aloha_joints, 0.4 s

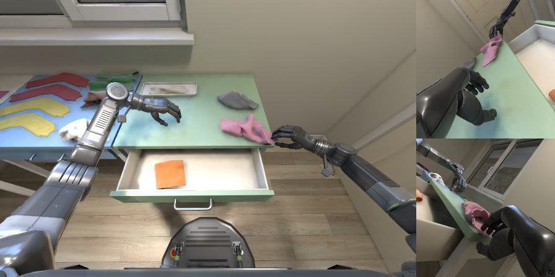R joints 21 58 -31 78 159 -53 -109, 492 -299 760, 39 63 -67, 36 57 74, 26, tips 16 27 124, 21 67 126, 4 67 126, -12 64 122, -28 66 109. L joints 52 28 -26 69 92 -82 -69, 565 162 800, 4 -33 -94, -12 93 -34, 46, tips 15 -16 125, 21 -77 126, 4 -77 125, -13 -78 122, -28 -80 110. Torso joints 215. Base. Head 0 48. Camera 129 -1 1290, 58 0 -82, 0 -100 0
[0.904, 0.496, -0.453, 1.198, 1.607, -1.440, -1.199, 0.48, 0.015, -0.016, 0.125, 0.021, -0.077, 0.126, 0.004, -0.077, 0.125, -0.013, -0.078, 0.122, -0.028, -0.080, 0.110, 0.373, 1.017, -0.544, 1.355, 2.776, -0.930, -1.901, 0.27, 0.016, 0.027, 0.124, 0.021, 0.067, 0.126, 0.004, 0.067, 0.126, -0.012, 0.064, 0.122, -0.028, 0.066, 0.109, 0.215, 0.000, 0.000, 0.000, 0.000, 0.837]

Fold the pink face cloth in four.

[0.903, 0.495, -0.453, 1.195, 1.607, -1.439, -1.201, 0.48, 0.015, -0.016, 0.125, 0.021, -0.077, 0.126, 0.004, -0.077, 0.125, -0.013, -0.078, 0.122, -0.028, -0.080, 0.110, 0.354, 0.997, -0.484, 1.374, 2.710, -0.927, -1.844, 0.12, 0.015, 0.033, 0.124, 0.021, 0.059, 0.126, 0.004, 0.058, 0.126, -0.012, 0.056, 0.122, -0.028, 0.058, 0.109, 0.216, 0.000, 0.000, 0.000, -0.002, 0.837]
